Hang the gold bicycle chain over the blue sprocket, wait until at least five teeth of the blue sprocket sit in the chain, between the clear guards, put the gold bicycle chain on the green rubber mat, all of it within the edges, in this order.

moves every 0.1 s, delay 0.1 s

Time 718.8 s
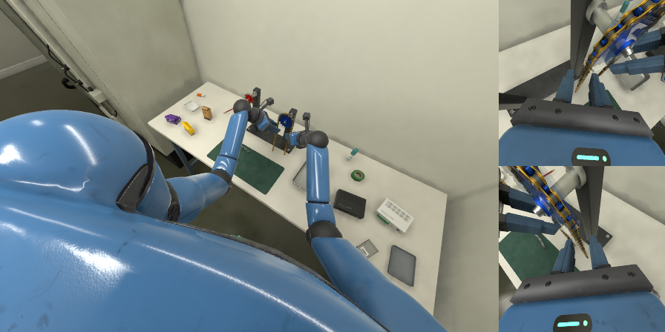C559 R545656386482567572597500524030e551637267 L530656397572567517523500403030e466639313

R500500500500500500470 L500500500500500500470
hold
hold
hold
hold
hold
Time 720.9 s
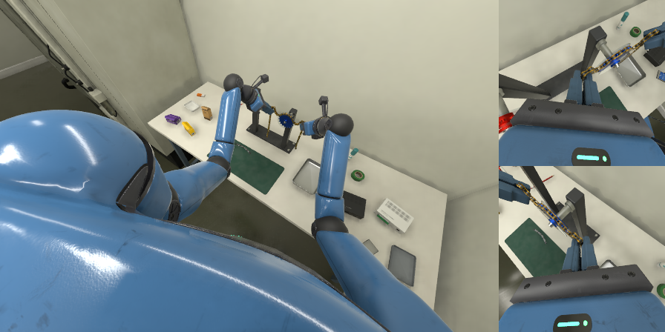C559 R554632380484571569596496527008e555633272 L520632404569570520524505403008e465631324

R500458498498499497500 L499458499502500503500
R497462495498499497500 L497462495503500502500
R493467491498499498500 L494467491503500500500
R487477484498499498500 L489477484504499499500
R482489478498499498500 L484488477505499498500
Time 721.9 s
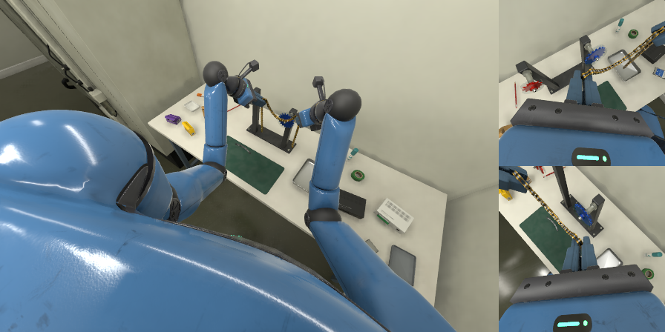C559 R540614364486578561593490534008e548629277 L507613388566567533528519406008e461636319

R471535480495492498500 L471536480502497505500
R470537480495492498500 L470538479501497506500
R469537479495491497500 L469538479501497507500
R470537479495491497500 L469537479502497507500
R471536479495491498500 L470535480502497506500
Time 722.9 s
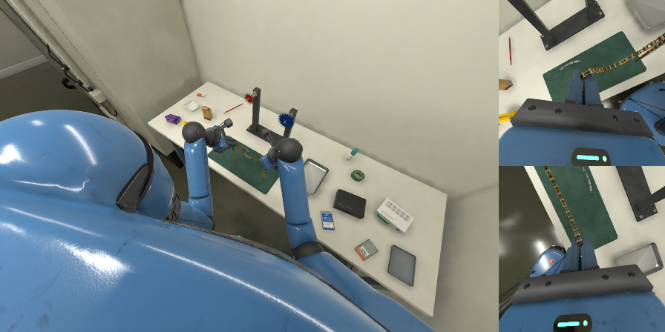C559 R510650343479588542578490562008e538644255 L476650368548576544533531411008e452653278

L499502498
hold
hold
hold
hold
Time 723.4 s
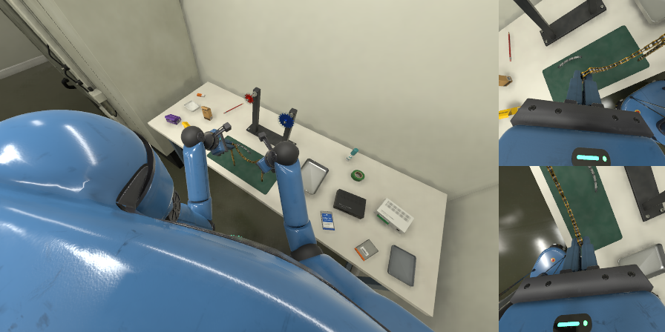C559 R508653342478589540577490563008e538644253 L475652366546577545533532411008e452653275

hold
R500498499
hold
hold
hold
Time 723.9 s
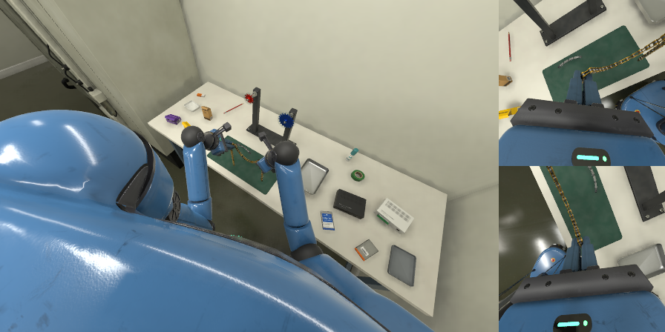C559 R508652342478589541577490563008e538644254 L475652366546577545533532411008e452653275

hold
hold
hold
hold
hold
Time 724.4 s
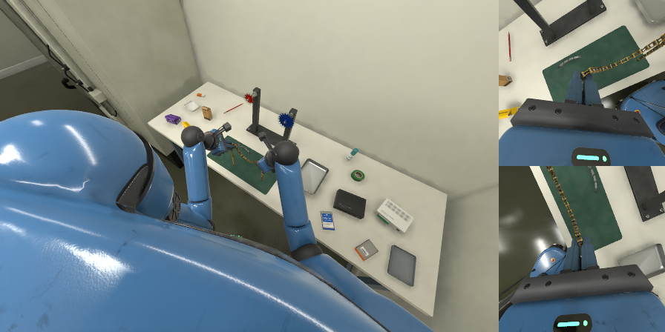C559 R508652342478589541577490563008e538644254 L475652366546576545533532411008e452653275

R500501500 L500500500
R500506500501501501500 L500505500499500498500
R500512500503502503500 L500512500497500496500
R499518502505503506500 L500519501495500494500
R498522505506503508500 L499523503494499493500
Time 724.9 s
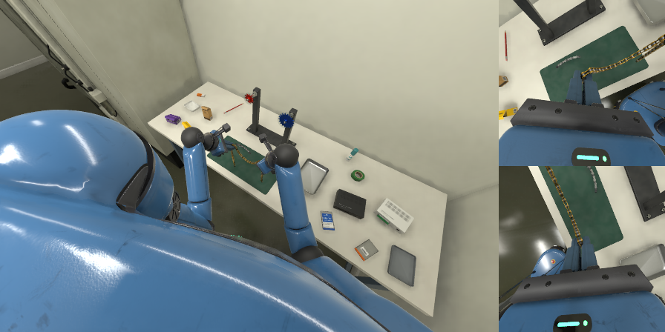C559 R508655342477588542578490562008e539646251 L475655367549576543534529410008e452653274

R496525509505503508500 L497524508494498494500
R494525514504503508500 L495524513494498495500
R492523518502503508500 L492523517494497496500
R491522520501503507500 L491522520494496497500
R490521521501503507500 L491521521494496497500
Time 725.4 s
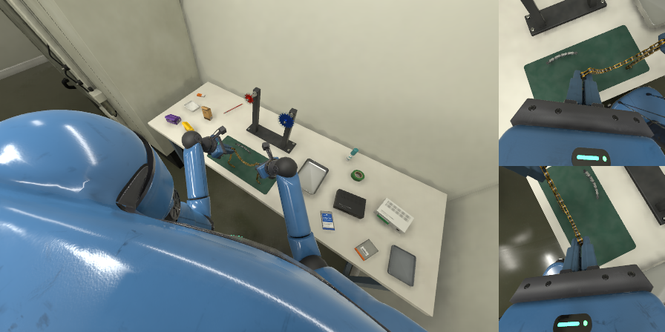C559 R505668348467580550582498557008e541648245 L473669372556575536539514409008e451653277

R490521521501503507500 L491521521494496497500
R490520522502502507500 L490521521494496498500
R490521522502502507500 L490521521494496498500
R490521522501503507500 L491521521494496497500
R490521522501503507500 L491521521494496497500
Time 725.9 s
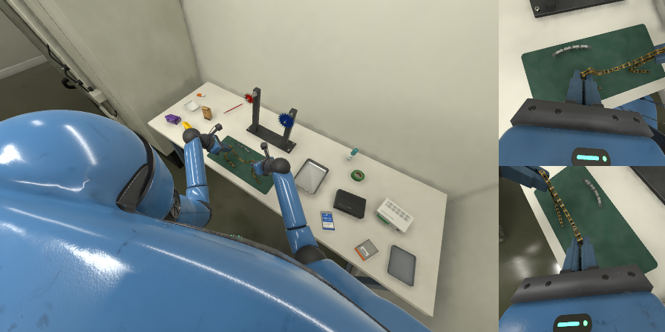C559 R499681360459574554585508553008e540646251 L467681384557576530546500411008e448650289

R490520522501502507500 L490521521494496498500
R491520521501502507500 L491520521494496498500
R491518520501503507500 L492519519494497498500
R492517518501502506500 L492517517495497498500
R494512514501501504500 L494513513496497499500
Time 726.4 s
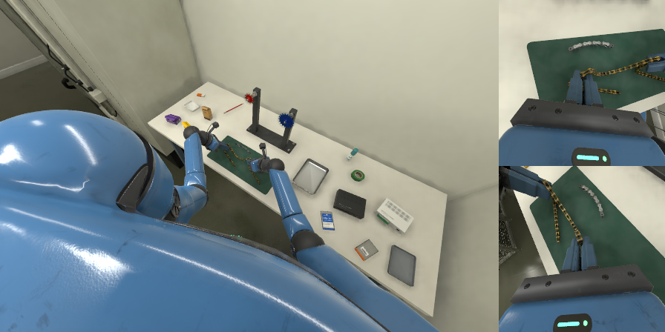C559 R494693372452567557585519549008e538640262 L463693396560576525552487415008e445645303

R496507510500501503500 L496508509498498499500
R498504505 L498505503499499500500
hold
hold
hold
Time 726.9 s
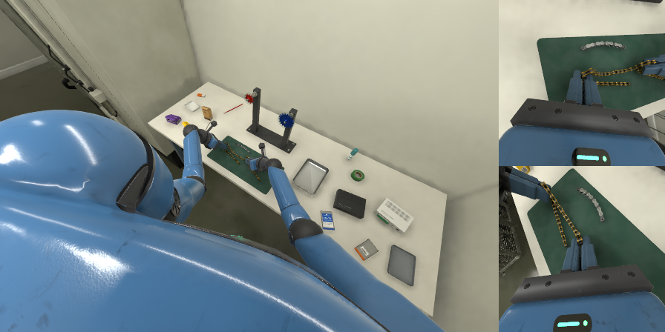C558 R492697377450565558585523548008e537636269 L460696401560577524554483417008e443642310

R500500500
hold
L500500501500500500500
hold
hold
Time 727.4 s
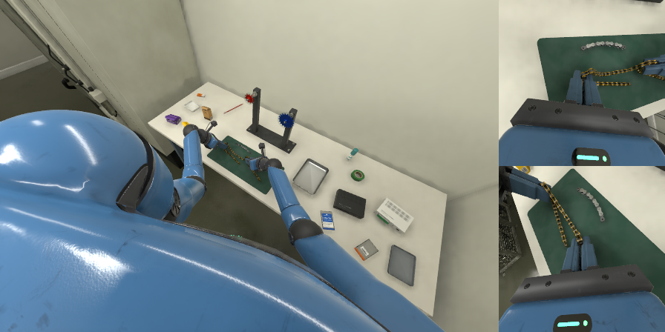C559 R492697377450565558585523548008e537636268 L460696400559577524554483418008e443642309

hold
R500499500 L501500499
L500499500
hold
hold
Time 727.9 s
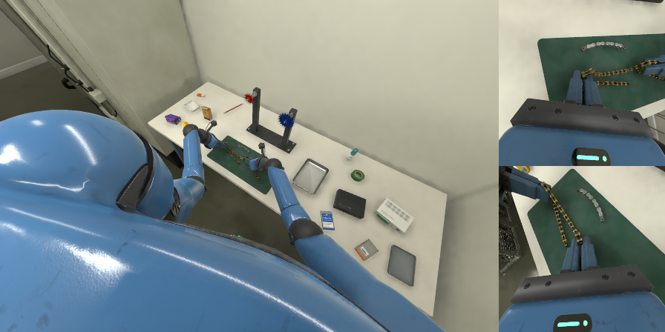C559 R492697377450565558585523548008e537636268 L460696400560577524554483417008e443642309

L500500500
R500500500500500500522 L500500500500500500522
hold
hold
hold
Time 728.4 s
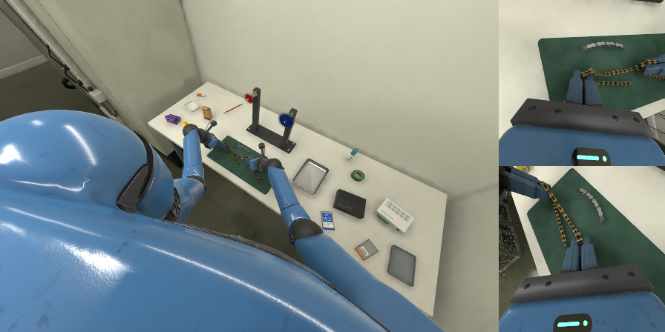C559 R492697377450565558585523548014e537636268 L460696400560577523554483417008e443642309

hold
hold
hold
R503497497 L499498497
R505493494 L497496495500500499500
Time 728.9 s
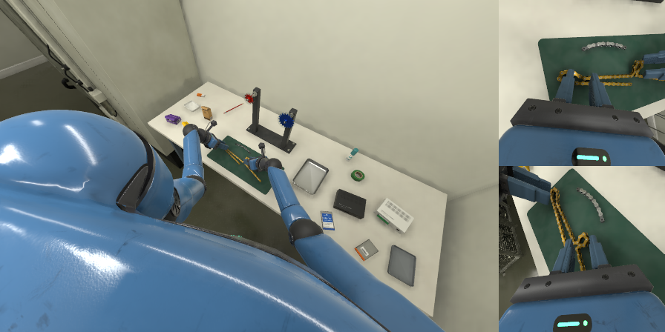C559 R492697377450565558585523548030e537636268 L460696400560577523554483417030e443642309

R509489489 L492490495
R512484486500500499500 L487483495500500500500
R514481483500500497500 L482478498501500501500
R517478480500499494500 L477475501503500502500
R520474477499499490500 L473471505504500504500
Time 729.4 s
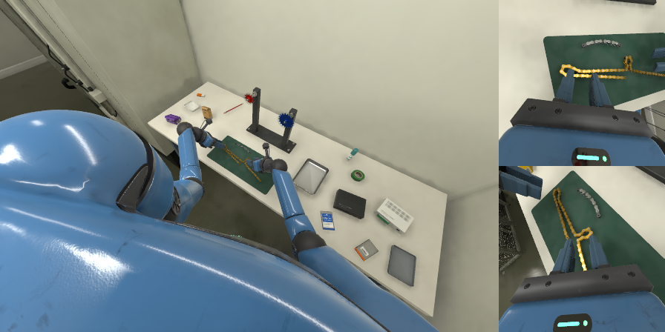C559 R497690370452566558585521547030e540642258 L454689398560577524554484417030e441643307

R522471475498499488500 L470469509505500505500
R520473476497498487500 L471471510506500505500
R518477479498498488500 L474475509506500504500
R513483485499499491500 L481482508504499503500
R508489490499499494500 L489488505502500502500
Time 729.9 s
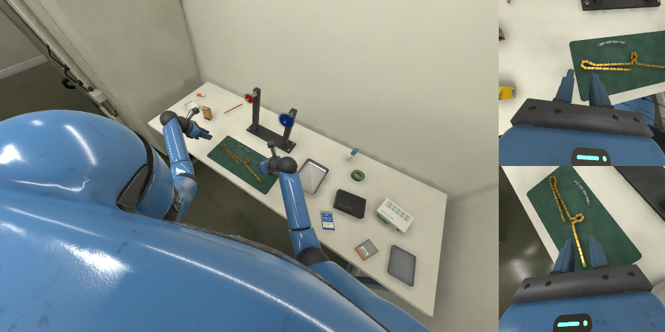C559 R509675358465576555587504549030e542647248 L439673403553578532555497417030e436640310

R504494495499499497500 L495494503501500502500
L498498501501500501500
hold
hold
hold
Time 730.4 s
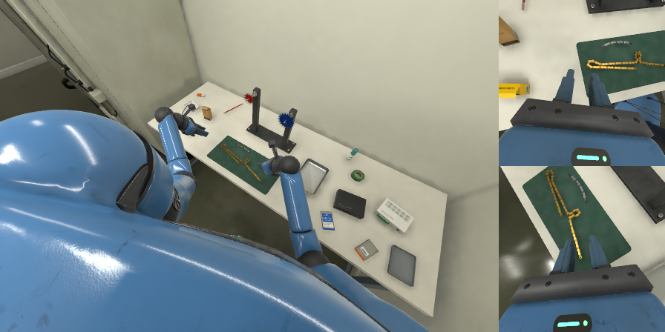C559 R511672355469579554587500550030e542647247 L435670404551579534555500417030e435639311

hold
hold
L500499500
hold
hold
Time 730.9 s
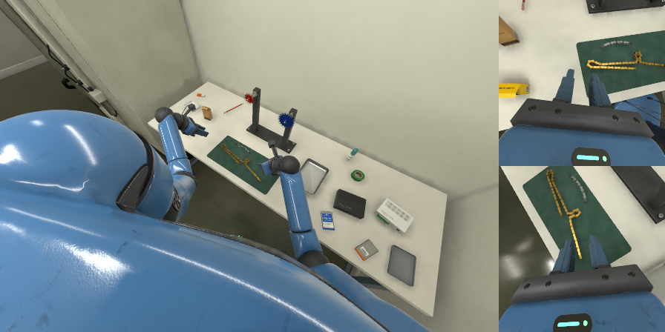C559 R511672355469579554587500550030e542647247 L436670404551579534555500417030e435639311

hold
hold
hold
hold
hold
